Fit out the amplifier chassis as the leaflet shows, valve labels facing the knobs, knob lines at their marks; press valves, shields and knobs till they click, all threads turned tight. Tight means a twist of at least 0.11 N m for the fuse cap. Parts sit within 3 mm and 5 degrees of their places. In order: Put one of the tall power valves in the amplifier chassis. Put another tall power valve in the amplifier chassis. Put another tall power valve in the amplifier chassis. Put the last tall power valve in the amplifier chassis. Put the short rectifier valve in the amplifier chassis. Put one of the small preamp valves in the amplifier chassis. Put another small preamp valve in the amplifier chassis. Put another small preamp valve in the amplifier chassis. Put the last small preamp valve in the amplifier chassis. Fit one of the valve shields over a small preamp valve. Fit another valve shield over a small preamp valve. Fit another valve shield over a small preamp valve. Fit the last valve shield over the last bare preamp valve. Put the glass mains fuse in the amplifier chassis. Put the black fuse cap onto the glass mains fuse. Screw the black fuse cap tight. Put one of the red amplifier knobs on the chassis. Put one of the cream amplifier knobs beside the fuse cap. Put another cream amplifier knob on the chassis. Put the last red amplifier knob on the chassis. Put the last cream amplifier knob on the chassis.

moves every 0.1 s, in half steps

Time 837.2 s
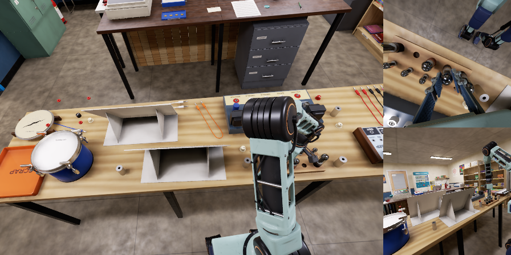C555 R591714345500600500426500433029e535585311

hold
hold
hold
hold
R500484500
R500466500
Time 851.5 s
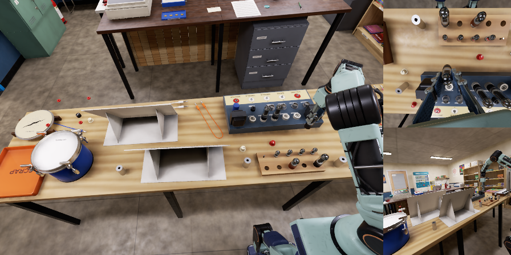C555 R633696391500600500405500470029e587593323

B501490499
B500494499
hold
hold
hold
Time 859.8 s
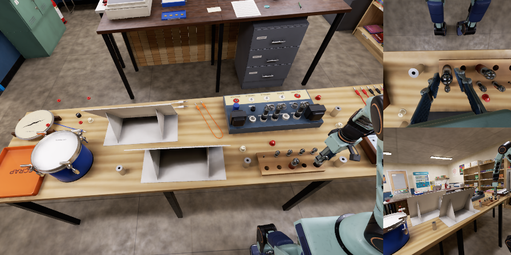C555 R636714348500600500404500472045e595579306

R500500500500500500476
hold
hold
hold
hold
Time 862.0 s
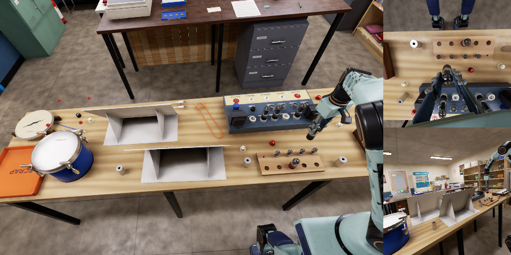C555 R625689374501600498404500472028e586582305

R459488604504498500500
R461490605
R463494609
R471502608
R483520596
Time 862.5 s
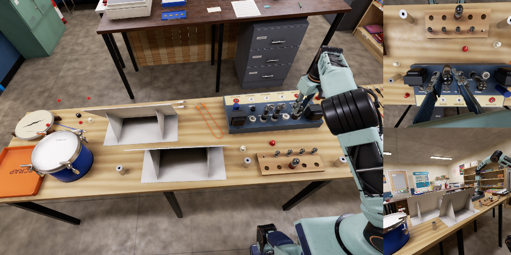C555 R615687403501600499404501471028e585596323

R492534578
R498542546
R500538518
R501522503502500501500
R500508500
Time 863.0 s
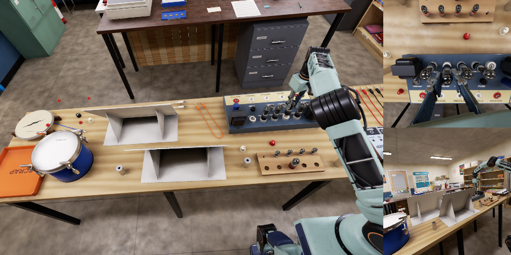C555 R614696414500600500404500471028e587605332

Re494506499
hold
hold
hold
hold
R501504498
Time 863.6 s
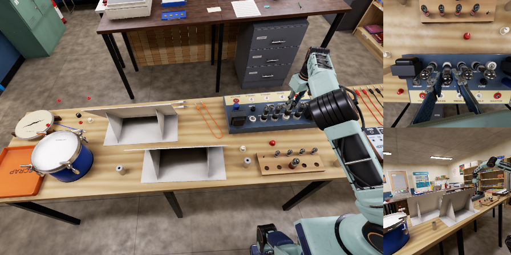C555 R614696414500600500404500471028e586606332

R502508496
R501510498
R498512499
R500512500
R500512500
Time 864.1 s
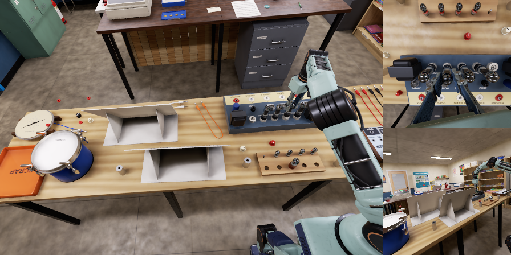C555 R614699414500600500404500471028e586607333

R500510500
R500510500
R500510500
R500510500
R500510500
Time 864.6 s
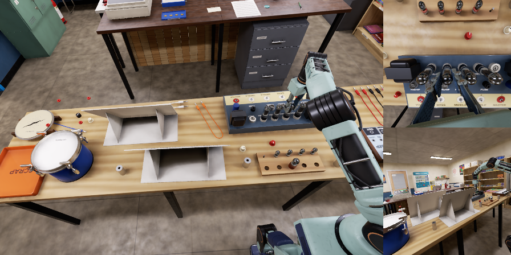C555 R614701413500600500404500471028e585608333

R500516500
R500520500
R500526500
R500530500
R498534499
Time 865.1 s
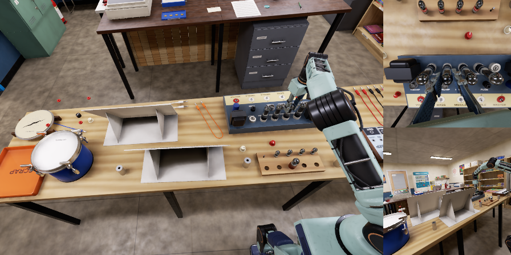C555 R614701414500600500404500471029e586608334

R498502504500500500500
R499502502
hold
hold
hold
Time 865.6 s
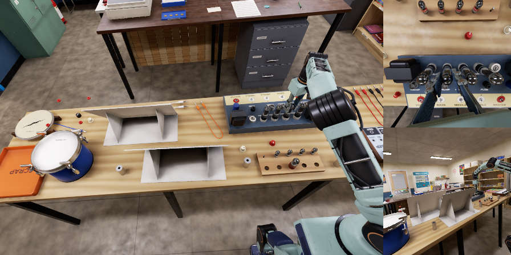C555 R614701414500600500404500471028e586608334

hold
R497504501500500500513
R498504499
hold
R500498500501500498500
R500498500
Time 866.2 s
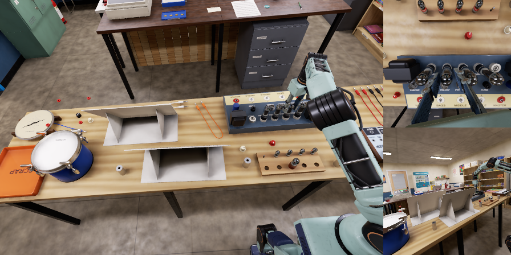C555 R614702414500600500404500471042e586608333

hold
hold
R501484498
R501464498500498500500
R498442495500488500500
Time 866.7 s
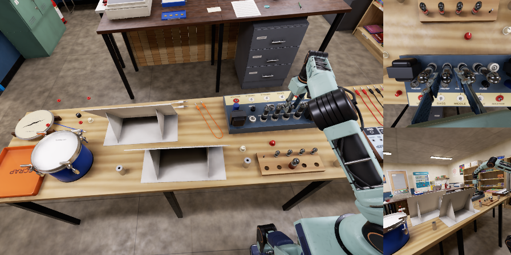C555 R614698413500600500404501471042e586606332

R498436490500476500500
R497452479498450499500
R496472467498426499500
R494490462498416499500
R494496462498414499500e508464469
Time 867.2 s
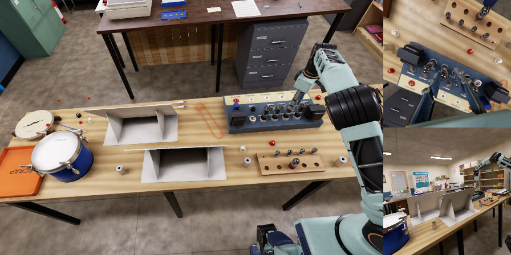C555 R613687407500600500432501427042e589595324

R496500463498414499500
R496502463498414499500
R496502463498414499500
R496504463498414499500
R496506463498414499500
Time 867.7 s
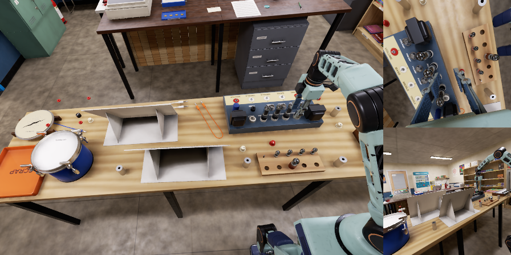C555 R612688396500600500507500400042e594585316

R496506463498414499500
R496506463498414499500
R496506463498414499500
R496508463498414499500
R496508463498414499500e518482476
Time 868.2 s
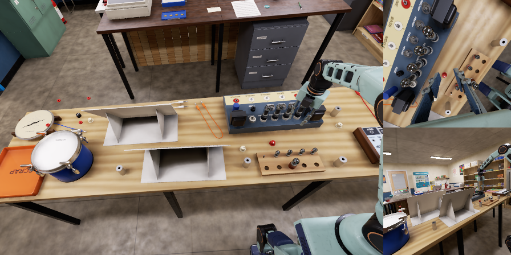C555 R610690386500600500577500436042e602578309

R496508463498414499500
R496510463498414499500
R498510463498414499500
R498510463498412499500
R496510463498414499500
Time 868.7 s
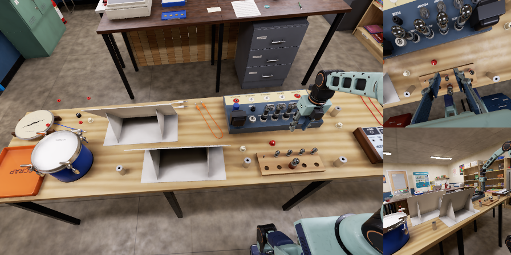C555 R610692376500600500599500513042e608574303

R495512464500414500500
R495512464500414500500
R498512463499414497500
R498514463499414497500
R497514465498414499500
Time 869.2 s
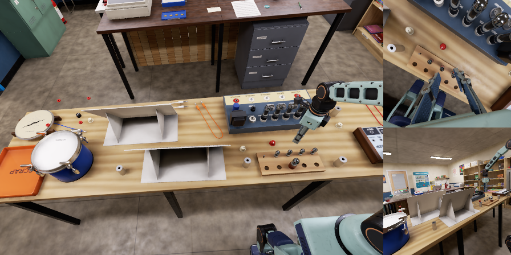C555 R608696366501600500558500581042e613571297

R496514467498414499500
R497516465498414499500
R495518464500412500500
R497516465500414500500
R497518465498414499500
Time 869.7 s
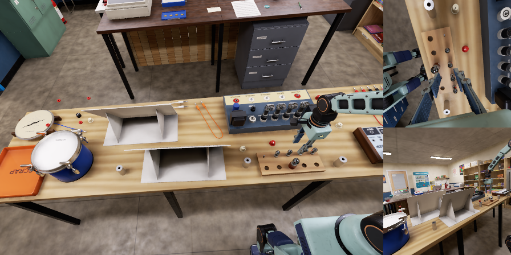C555 R608700356500600500481500598042e617569294

R496518467498412499500
R495518469498412499500
R497518470500414500500
R497516474500422500500
R498512481500432500500
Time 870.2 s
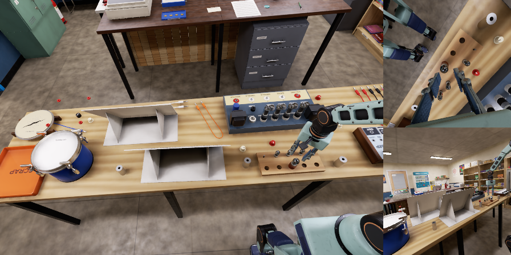C555 R607705348500600500417500555042e619568292

R498506490500460500500
R500504496500484500500
hold
R500500500
hold
hold
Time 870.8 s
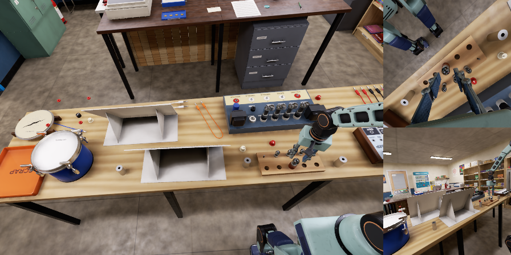C555 R606706347500600500408500539042e619568292

R504512497e489502508
R504526495e489506519
R504542497
R504552497
R501548498
